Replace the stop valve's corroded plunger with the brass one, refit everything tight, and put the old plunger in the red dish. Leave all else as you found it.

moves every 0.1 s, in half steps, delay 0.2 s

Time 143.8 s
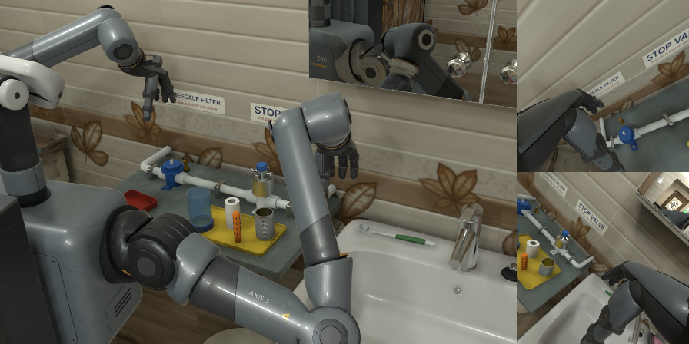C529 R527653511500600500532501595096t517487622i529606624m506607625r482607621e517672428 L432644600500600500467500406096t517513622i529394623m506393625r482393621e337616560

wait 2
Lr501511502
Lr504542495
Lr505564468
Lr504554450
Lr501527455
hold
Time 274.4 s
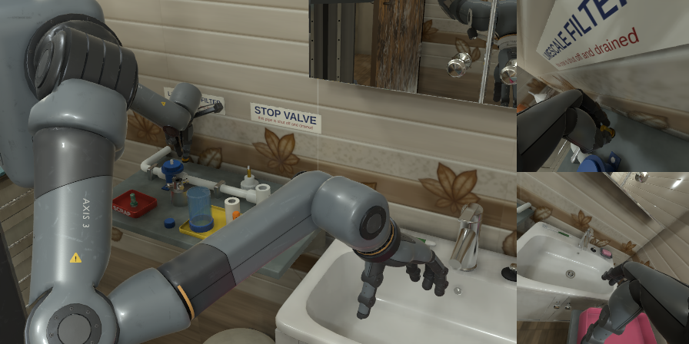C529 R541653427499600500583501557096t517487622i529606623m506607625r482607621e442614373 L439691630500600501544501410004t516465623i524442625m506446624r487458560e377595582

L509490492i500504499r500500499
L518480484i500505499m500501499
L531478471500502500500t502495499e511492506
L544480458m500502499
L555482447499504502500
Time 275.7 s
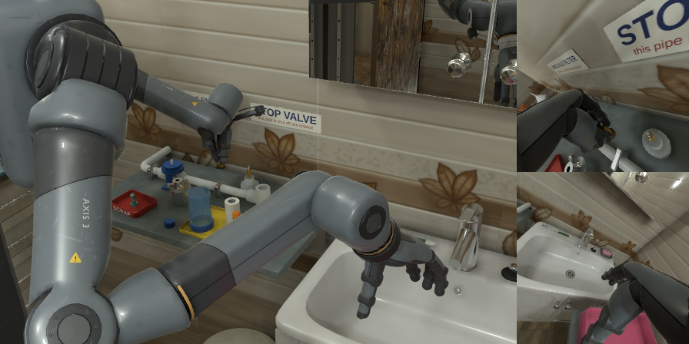C529 R541653427499600500583501556096t517487622i529606623m506607625r482607621e442614373 L469682602499600500540501408003t516464623i524442625m506447624r487458559e394601579

L568490434e561512472
L560494443498502499500
L550500453498504499500
L535508466
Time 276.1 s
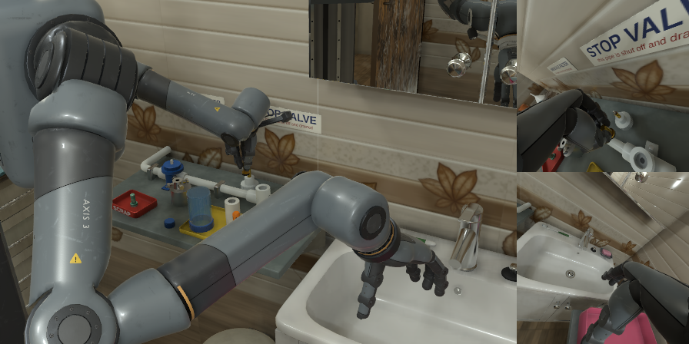C529 R541653427499600500583501556096t517487622i529606623m506607625r482607621e442614373 L484679586499600500537501407003t516464623i524442625m506447624r487458559e408604574

L523514477
L512510489
Li500506498r500500499
hold
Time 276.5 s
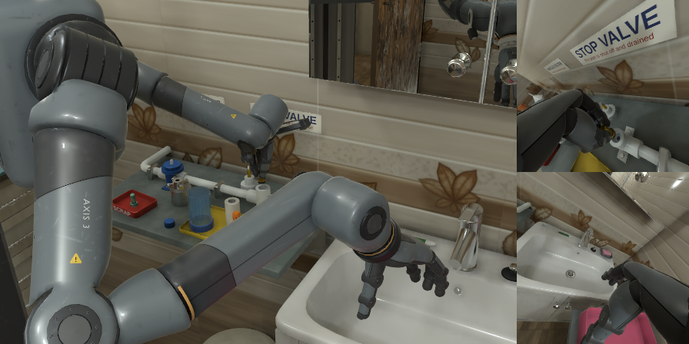C529 R541653427499600500583501556096t517487622i529606623m506607625r482607621e442614373 L493681578500600500535500406003t516464623i524442625m506447624r487458559e416607568

hold
hold
hold
L499506502
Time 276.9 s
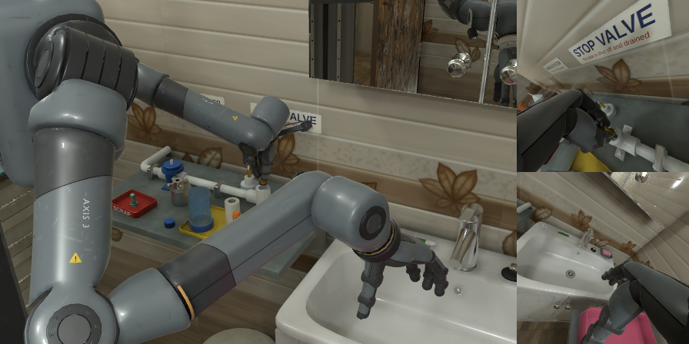C529 R541653427499600500583501557096t517487622i529606623m506607625r482607621e442614373 L493681578500600500535500406003t516464623i524442625m506447624r487458558e416607567

L499514502
L499518502
L500520500
L500518500
